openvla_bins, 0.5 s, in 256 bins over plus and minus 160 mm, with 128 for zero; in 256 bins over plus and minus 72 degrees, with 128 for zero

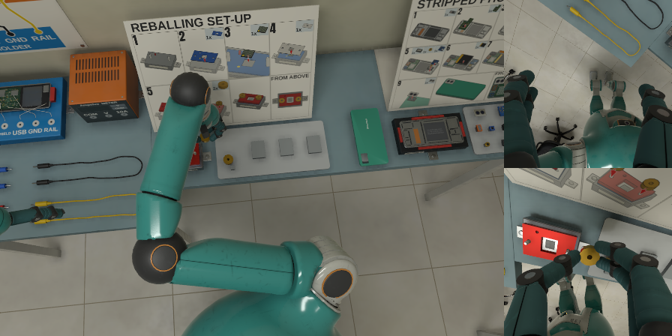R -116 -78 960, -1 27 96, 92 -38 12, 17, tips 0 -17 145, 12 16 147, -12 17 146. L -414 123 706, 0 28 96, 81 -56 16, 126, tips 0 75 145, 12 -74 147, -12 -74 147. Base. Camera 987, 0 -28 -96

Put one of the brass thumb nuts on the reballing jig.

71 151 121 128 111 66 3 128 128 128 128 128 128 128 128 128 128 128 128 128 128 128 255 128 128 128 128 128 128 128 128 128 128 128 128
